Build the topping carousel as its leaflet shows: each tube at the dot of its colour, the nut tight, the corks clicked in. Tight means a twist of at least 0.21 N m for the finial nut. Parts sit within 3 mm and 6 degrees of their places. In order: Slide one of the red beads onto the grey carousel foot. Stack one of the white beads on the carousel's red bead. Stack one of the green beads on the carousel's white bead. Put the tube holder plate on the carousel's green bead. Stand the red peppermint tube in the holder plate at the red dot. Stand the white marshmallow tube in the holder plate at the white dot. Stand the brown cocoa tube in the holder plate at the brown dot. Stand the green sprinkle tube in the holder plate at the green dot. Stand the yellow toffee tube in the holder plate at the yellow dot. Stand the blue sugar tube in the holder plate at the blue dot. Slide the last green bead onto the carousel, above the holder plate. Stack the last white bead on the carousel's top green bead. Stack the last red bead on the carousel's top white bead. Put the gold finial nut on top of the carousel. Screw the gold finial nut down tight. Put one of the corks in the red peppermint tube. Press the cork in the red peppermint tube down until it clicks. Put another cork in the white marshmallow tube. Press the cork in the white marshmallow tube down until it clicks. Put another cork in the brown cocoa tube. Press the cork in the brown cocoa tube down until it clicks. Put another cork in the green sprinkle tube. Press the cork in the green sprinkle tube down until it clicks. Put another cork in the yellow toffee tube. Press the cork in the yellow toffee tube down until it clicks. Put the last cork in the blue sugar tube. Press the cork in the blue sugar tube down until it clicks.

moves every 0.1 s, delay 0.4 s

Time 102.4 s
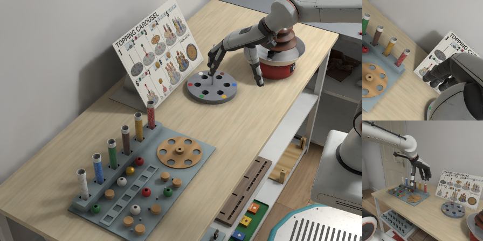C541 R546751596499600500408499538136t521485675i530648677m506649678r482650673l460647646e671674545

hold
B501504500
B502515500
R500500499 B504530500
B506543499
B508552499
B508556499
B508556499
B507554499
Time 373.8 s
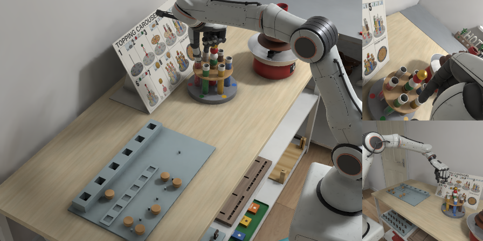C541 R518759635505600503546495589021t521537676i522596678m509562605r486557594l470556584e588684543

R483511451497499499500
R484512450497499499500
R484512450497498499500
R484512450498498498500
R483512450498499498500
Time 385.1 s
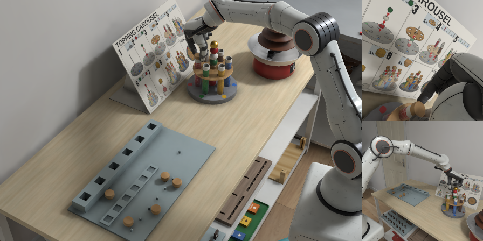C541 R518778669512599509446499584012t521543676i522589678m509564589r486561579l469560572e593690559

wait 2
Rt501506499i501494499
Rt501500500i500499500
Rt500499500i500501500
Rt500498500i500501500
Rt500498500i500502500
Rt500498500i500502500
hold
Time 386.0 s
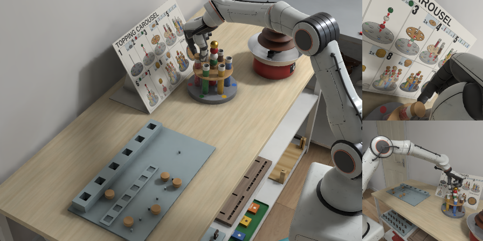C541 R517778669512599509446499584014t521542676i522590678m509564589r486561579l469560572e593690559

Ri499502500m500497505r500498506l501498505
Rm500499505r500498505l500498504
Rm500499510r500497509l501497508
Rr500500505l500500505
R501498499m499500504r500501505l500501504
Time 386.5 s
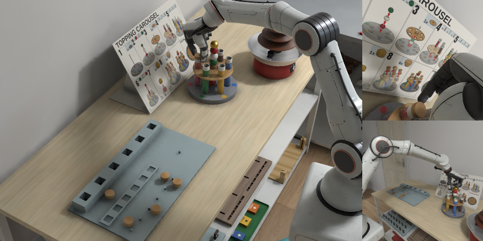C541 R517778669512599509446499584017t521540676i522593678m509563590r486560581l469559573e593690559

Rm499500503r500500503l501500502
Rm500500503l501500502
R501495499m500500503r500499502l501499502
R500489499m500500503r500499502
R500485499m500500503r500499502
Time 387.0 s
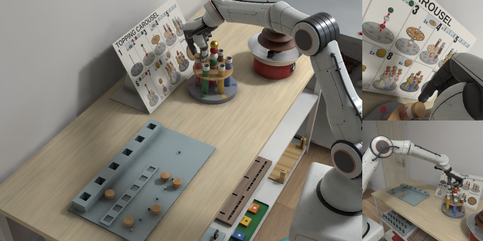C541 R517778669512599509446499584017t521540676i522594679m509562600r486559591l469557582e593690559

R501486499m500500503l500499501
R501489499
hold
hold
hold
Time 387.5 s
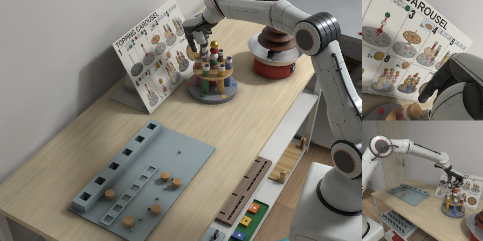C541 R517774669512599509446499584017t521540676i522594679m509562605r486557594l470556584e594689558

Rt500504500i500493499l501500500
hold
Rt500504500i500494500
Rt500504500i500496500
Ri500495500
Rt500504500i501495500
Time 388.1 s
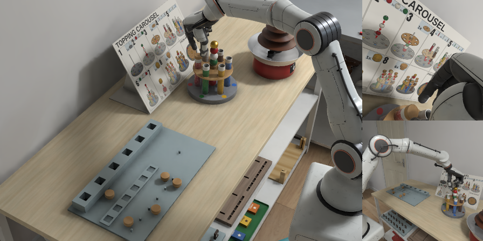C541 R517772669512599509446499584013t521542676i522590678m509562605r486557594l470555584e594689558

Rt500504500i500495500
Rt500504500i501495500
Rt500504500i501495500
Rt500504500i501495500
Rt500504500i500495500
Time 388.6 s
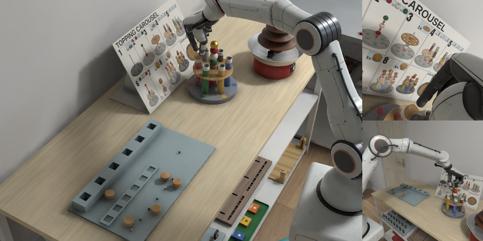C541 R517772669512599509446499584003t521548676i523583678m509562606r486557594l470556584e594689558

Rt500504500i500496500
R501500499t500504500
R501502499t500504500
R501504500t500501500
R501505500t500504498i501494498m500500499r500500499l500500499
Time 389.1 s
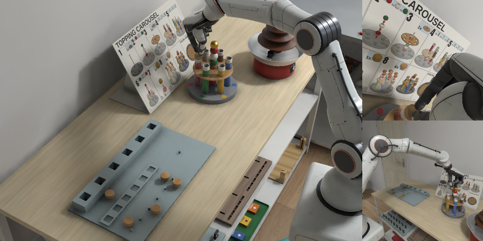C541 R517772669512599509446499584000t521554677i523575679m509562606r486557594l470556584e594689558

R501505499t500503499i501495499m500500497r500501497l500500498
R501506498t500504499m500500496r500500496l500501497
R501509498t500507498i501493498m500500495r500500496l501501497
R501510498i501495498m500500495r500500496l501501496
R502512498t501510497i502490497m500500496r500500496
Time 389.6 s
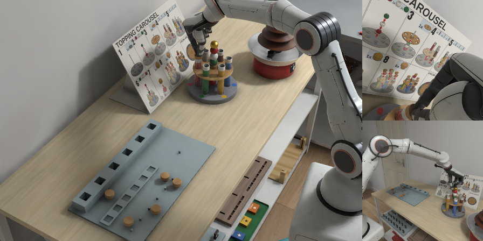C541 R517774669512599509446499584000t521555677i524573678m509562605r486557593l470556584e594689558

R502514498t501511496i502489496m500500496r500501496l500501497
R502516498i502489496m500500496r500501496l500501497
R500500500500500500500t502512496m500500496r500501496l500501497
Rm500500496r499501496l500501497
Rt501512497m500501496l500501497
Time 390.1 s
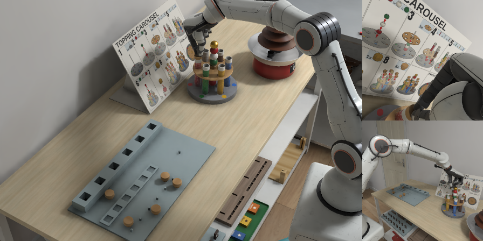C541 R517774669511599510446497584000t521554677i524571678m509562597r486557587l470557578e593689558

Rr499502498
Rm500502498r500502498
hold
R501500499r500502499
R501496499
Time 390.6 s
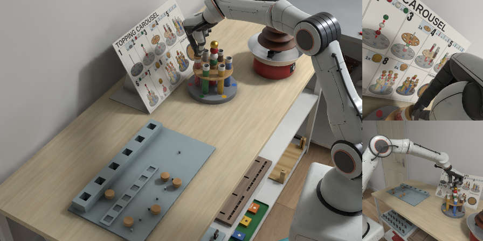C541 R517774670511599511446497584000t521555677i524571678m509563591r486559581l469559573e594689558

R501489499
R501484499i501492497
R501483499
R501489499
hold
hold
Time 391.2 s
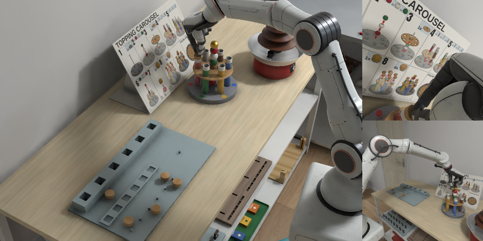C541 R517772670511599510446497584000t521556677i524571678m509564589r486561580l469559573e594688558

R500499499
Rt501509497m500500499r500500499l500501499
R500498499t501505498i501495498
R500495497t501497499i500504500m500499504r500499502l501499502
R499493492t500485500i497522502m500499508r500498505l502495506
R497495481t500479500i497524500m500496512r500497512l501498508
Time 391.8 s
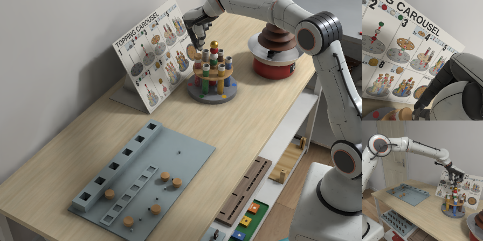C541 R517768670511599510446497584000t521557677i524573678m509564589r486561579l469559572e594688557

R495501470499501499500m500499511r500497511l500499506
R492505459t500492500r500499507l500499503
R490509452499501499500m500500503r500500503l500500502
R490509450499501499500i500501500m499500502l501500502
R490510450498501499500t500501500l501500503
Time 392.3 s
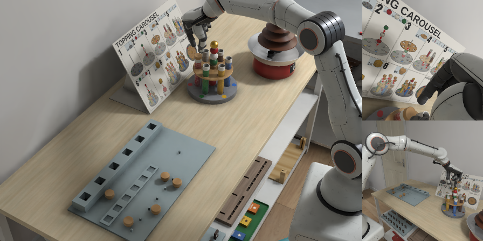C541 R515767662512599510447498584020t521537676i521596678m509561602r486557590l469557580e595685553

R490510449498501499500
R490511449
R490510449498501499500l500500501
R490509449
R490508449498501499500
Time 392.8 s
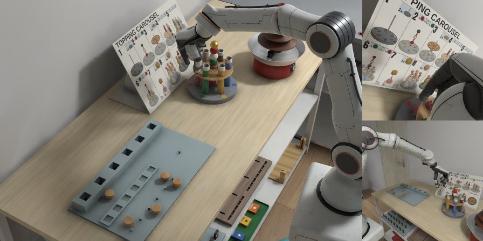C541 R510772636513599508448499586023t521536676i522598678m509562605r486557594l470556584e598679540

R490508450
R490509450498501499500
R490509450
R490509449498501499500
R490508449
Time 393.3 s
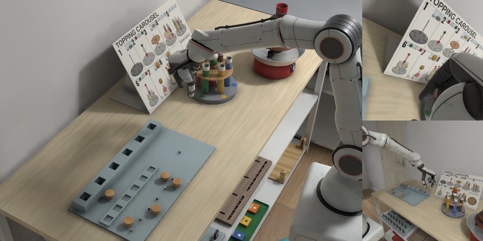C541 R504778608514599507450501586023t521536676i522598678m508562605r486557594l470556585e600676531

R490508450499501499500
R490508451
R490509451499501499500
R491509450499502500500
R491509450
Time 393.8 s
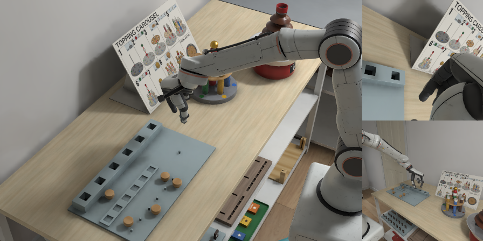C541 R498783581515599506451502587023t521536676i522598678m508562605r486557594l470556585e599676524

R490509449499501500500
R490509451499502499500
R490509450
R491510450500501500500
R491509451500502500500
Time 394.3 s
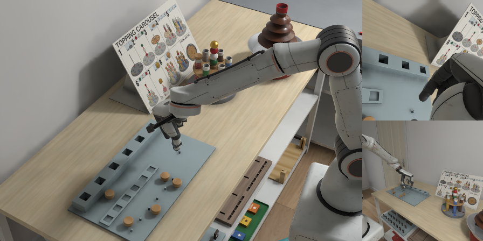C541 R492788553515599506454502589023t521536676i522598678m508562605r486557594l470556585e594677518

R491509450
R491510451500501501500
R491512454500501501500
R492512461499501500500
R495512472499501500500
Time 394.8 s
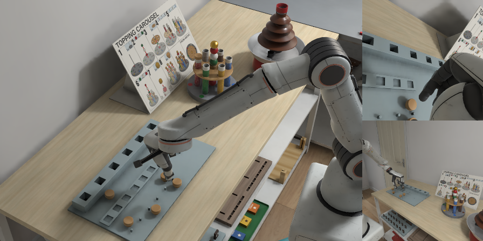C541 R487793526515599506457501590023t521536676i522598678m508562605r486557594l470556585e586681509

R498509484
R500505494
hold
hold
hold
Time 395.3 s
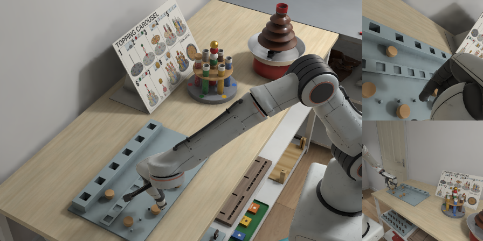C541 R483800507515599507459499591023t521536676i522598678m508562605r486557594l470556585e578686501

hold
hold
R501499501
R501499502
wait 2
R500507504
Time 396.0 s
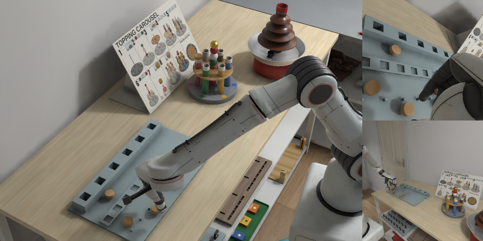C541 R483800507515599506459500591023t521536676i522598678m508562605r486557594l470556585e578686501

R498515507
R498520508
R499518505
R501516503
R501512501
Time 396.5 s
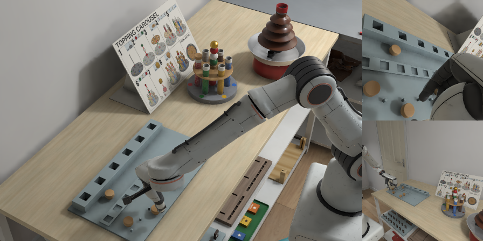C541 R482804509515599506459500591023t521536676i522598678m508562605r486557594l470556585e576688501

R502506501
hold
R501499500
hold
hold
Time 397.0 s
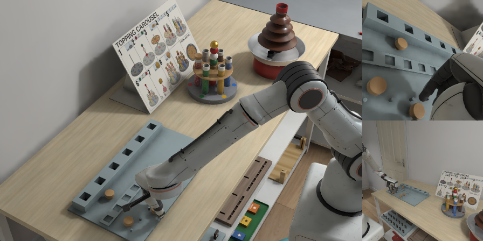C541 R482812510515599507459500591023t521536676i522598678m508562605r486557594l470556585e573690501

hold
Rt500504500i500496500
Rt500510500i500490500
Rt500503500i500496500
Rt500503499i500496499m500500499r500500499l501500499
Rt501507499i501493498m500500495r500500496l501500496
Rt501507499
Rm500500495r500500496l501501496
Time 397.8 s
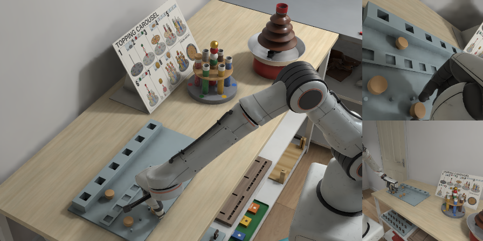C541 R482812510515599507459500591014t521542676i522592678m508562605r486557594l470556585e573690501

Rm500500496r500500496l501501496
R501494501i500494499m500500496r500500496
R501485501m500500496r499501496l500501497
R501479504t500506499m500500496r499501496l500501497
R503480510500501500500t500507498i500493498m500500496r500501496l500501497
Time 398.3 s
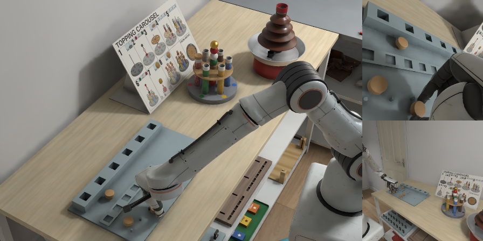C541 R482812510515599507459500591011t521544676i522590678m509562599r486557589l470556580e573690501

R505482522500502500500i501493498m500500496r500501496l500501497
R508483536500502500500m500501496
R510483546500502500500r499502498l500501498
R512485551500503500500
R511486552500503500500
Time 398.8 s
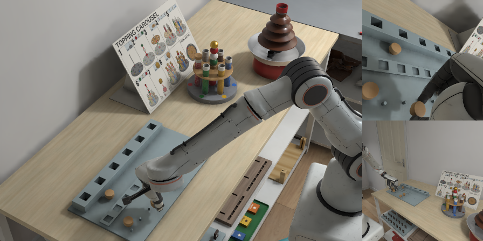C541 R482804513515599506460500591011t521544676i522590678m509562593r486558582l470558574e577686504

R511487553500503499500
R512487553501504499500
R512488553501504500500
R511489552501503500500
R511489552501503500500
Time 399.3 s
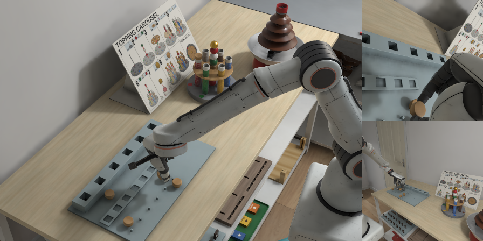C541 R487796539515599505464501593012t521544676i522590678m509563589r486560580l469559572e585681514

R511489552501503501500
R510489553501503501500
R511489554502504500500
R511489552502504500500
R511489552501503501500
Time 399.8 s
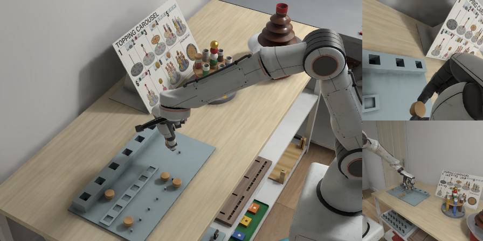C541 R493790567516599503470502595011t521544676i522590678m509563589r486560580l469559572e589679522

R511489552501503501500
R512488552502503500500
R512488552502503500500
R512487551502504501500
R513487551502504501500
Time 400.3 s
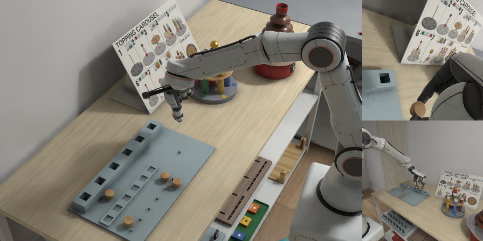C541 R499785596515599502476502597011t521544676i522590678m509563589r486560580l469559572e590680531

R514486551502503501500
R514486550501503501500
R514485551501504501500
R515486550502504500500
R516486549502504500500
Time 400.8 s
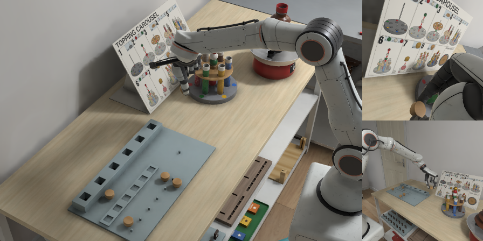C541 R505778625515599502482500598011t521544676i522590678m509563589r486560580l469559572e589683540

R516486549501504501500
R517487550501505501500
R519489550501505500500
R519494548501505499500
R519499543501506499500
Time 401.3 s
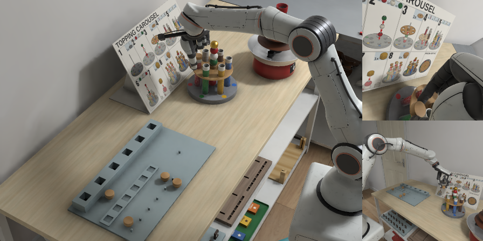C541 R513771653515599502489500599011t521544676i522590678m509563589r486560580l469559572e587689552

R516506533501505500500
R510509519501503500500
R505508509
R501504502
hold
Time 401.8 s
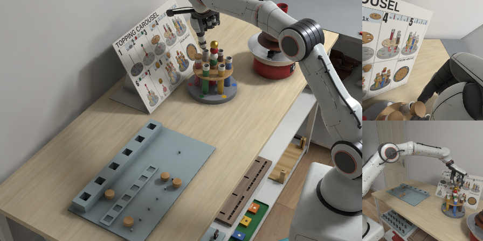C541 R523768678516599499499501600011t521544676i522590678m509563589r486560580l469559572e585700567

hold
hold
hold
hold
R500499497
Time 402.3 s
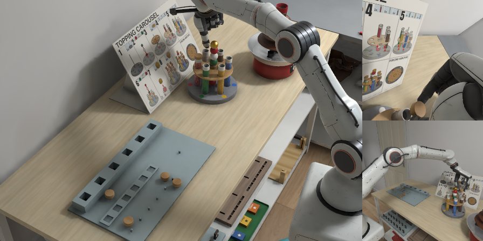C541 R525771682516599499501500600011t521544676i522590678m509563589r486560580l469559572e584702569

hold
hold
hold
R502504499t502508498i501492498m500501500r500501500
R502508498t502511497i501490497
R502509498t502512497i501489497
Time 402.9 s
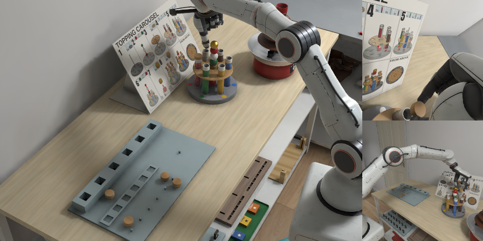C541 R525771682516599500501500600011t521544676i522590678m509563589r486560580l469559572e584702568

R501507498
R501506499
R501505499
R501504499r500501499
R501504499
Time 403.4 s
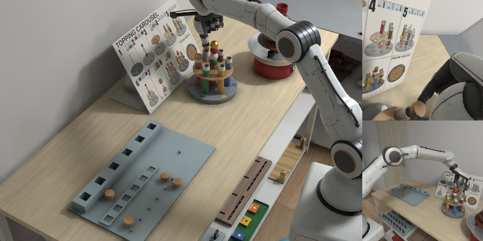C541 R525774681516599500501500600011t522544676i522589678m509564589r486560580l469559572e584701568

R500504499
R500503499
hold
hold
hold
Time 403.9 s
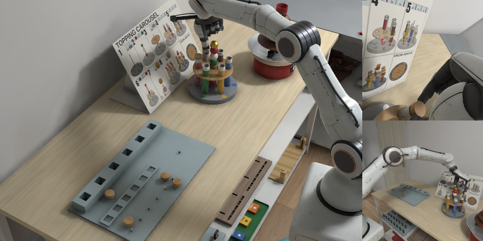C541 R525778682516599500501500600011t522544676i522589678m509564589r486561579l469559572e584702568

Rt500506499i501494499
Rt500499500i500499500
Ri500501500
Rt500498500i500501500
Ri500502500
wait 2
Rt500498500m500498504r500498505l501498505
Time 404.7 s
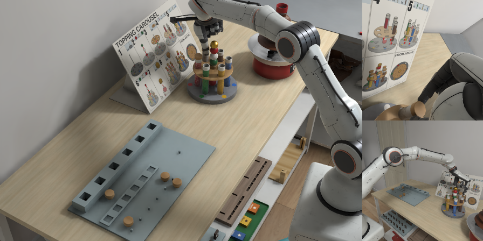C541 R525778682516599500501500600014t521542676i522591678m509564589r486561579l469559572e584702569

Ri500501500m500499505l500498504
Rm500499510r500497509l501497508
Rm500501507r500498507l500499504
R501498499t500499501m500500504r500500505
R501495499m500500503r500500503l501500502
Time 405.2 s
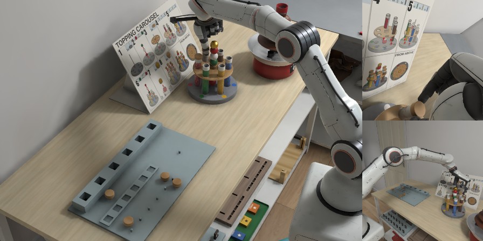C541 R525778682516599500501500600016t521541676i522593678m509562592r486560582l469558575e584702569

R501489499t500499500m500500503r500500503l501500502
R501485499m500500503l500500502
R500485499m500500503r500500502l500500503
R500489499m499500503
hold
